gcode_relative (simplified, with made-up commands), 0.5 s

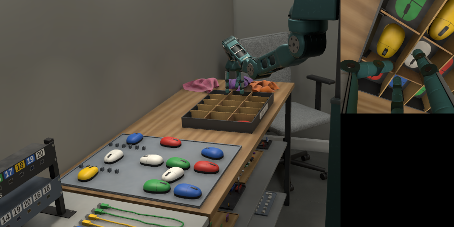R 611 -309 90, 0 1 -100, -32 95 1, 51, tips 0 -17 142, 36 21 164, -37 21 164. Base. Camera -640 1422 701, 67 -67 -32, -72 -69 -7

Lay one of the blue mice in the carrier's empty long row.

G91 G1 X38.1 Y151.2 Z4.9 A0.5 B-1.8 C-7.4 S71.2
M100 (thumb) 0.0 -25.5 8.8
